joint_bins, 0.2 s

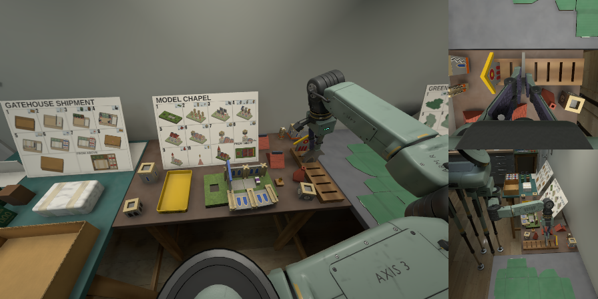R joints 86 108 -83 91 -91 97 -85, 646 -406 956, 1 -32 -95, -100 1 -1, 6. Torso joints 611. Base. Head -5 43. Camera 239 -7 1346, 73 -7 -68, -9 -100 0

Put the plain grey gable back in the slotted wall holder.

128 127 129 127 129 128 127 39 128 128 128 128 128 128
